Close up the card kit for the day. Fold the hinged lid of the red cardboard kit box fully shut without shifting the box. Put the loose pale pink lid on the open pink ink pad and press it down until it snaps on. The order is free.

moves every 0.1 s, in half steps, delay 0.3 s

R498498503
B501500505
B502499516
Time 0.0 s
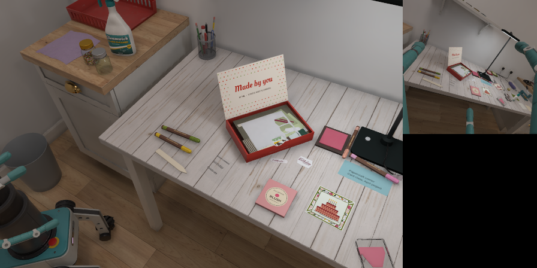C548 R412631335571507571571501429175t500404700i583548700m417548700e310699287

R499498502 B504497532
B506496547
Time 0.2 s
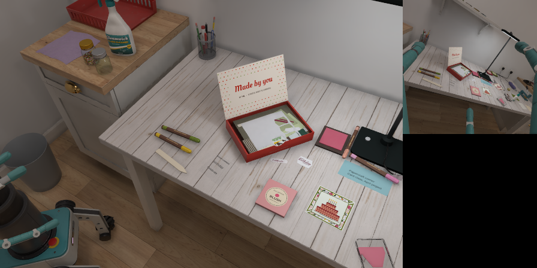C548 R413631335571507571571501429175t500404700i583548700m417548700e310699287

B508495559
B509495567
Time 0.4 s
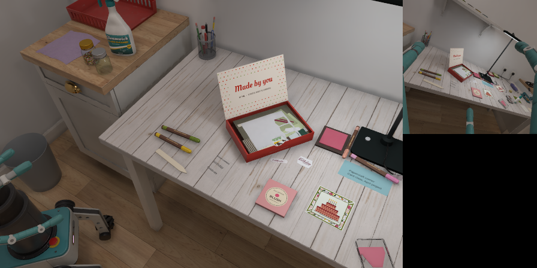C548 R415631338568507573573501431175t500404700i583548700m417548700e313699287

B509495571
B509495570
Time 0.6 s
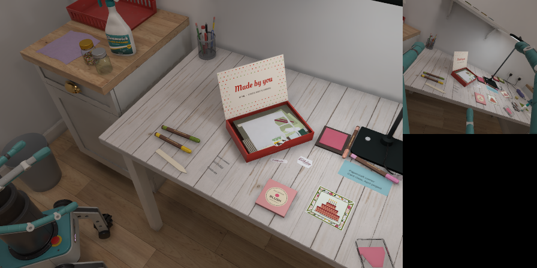C548 R421631346563507578578501437175t500404700i583548700m417548700e321699287

B508495565
B507496556
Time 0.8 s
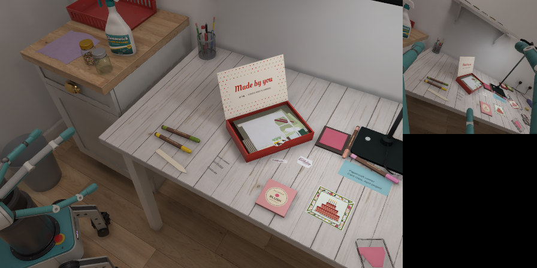C548 R428631357554507584584501446175t500404700i583548700m417548700e334699288

B506497544
B504498528
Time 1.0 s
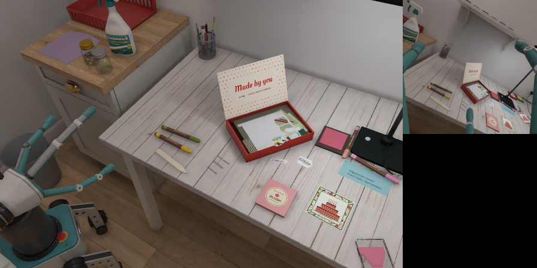C548 R433631369545507589589501455175t500404700i583548700m417548700e348699291

B501499512
hold
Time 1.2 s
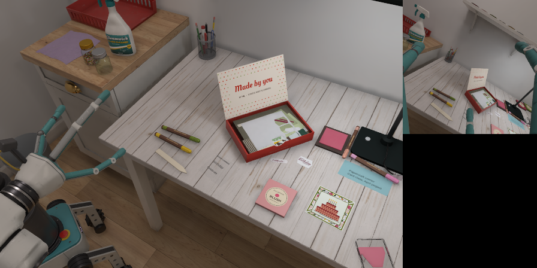C548 R437631378538507592592501462175t500404700i583548700m417548700e359699294

hold
hold
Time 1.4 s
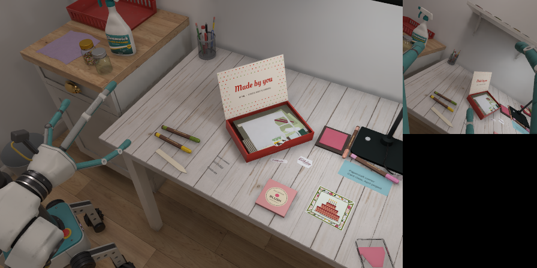C548 R438631383535507593594501465175t500404700i583548700m417548700e364699296

hold
hold
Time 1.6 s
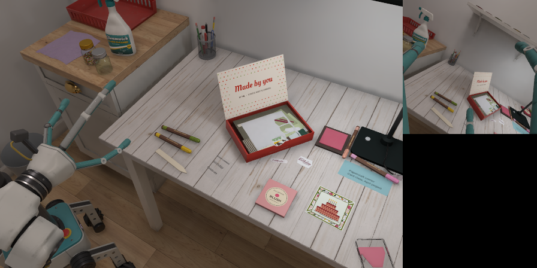C548 R438631382535507593594501465175t500404700i583548700m417548700e365699296

hold
hold
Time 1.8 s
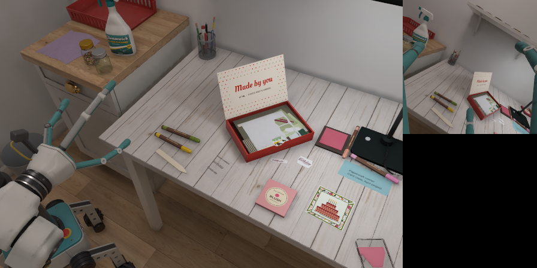C548 R438631382535507593594501465175t500404700i583548700m417548700e365699296

R513504514495502497500t500505500i495497500m505497500
R532510532490502494500t500511500i491495500m509495500
R557520553482504492500t500512500i490494500m510494500
R576526568478506490500t500511500i491495500m509495500
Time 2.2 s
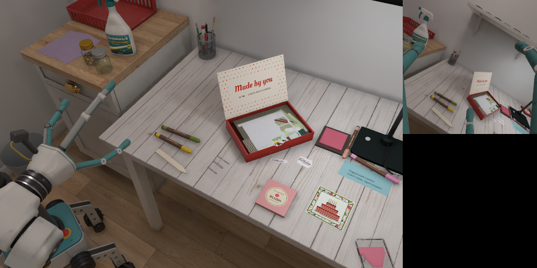C548 R438631382535507593594501465175t500404700i583548700m417548700e365699296

R588532579473506487500t500511500i490495500m510495500e584438465
R593534584471508486500t500511500i491495500m509495500
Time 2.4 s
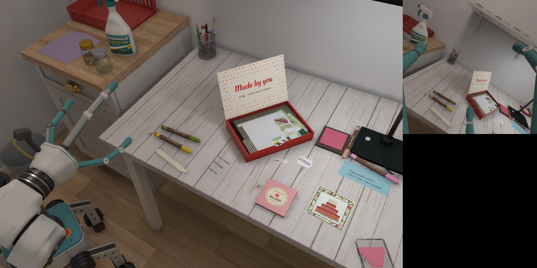C548 R440632384536509593593499464166t500410700i577545700m423545700e367698295

R594536590469508485500t500511500i491494500m509494500
R594536590469508485500t500511500i491494500m509494500
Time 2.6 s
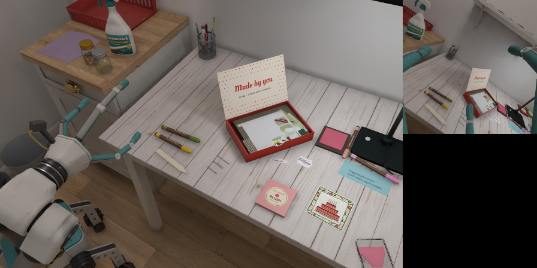C548 R446635389537513592593495463151t500418700i571541700m429541700e373695293

R590538592469508485500t500511500i490494500m510494500
R587540595468510484500t500511500i490495500m510495500
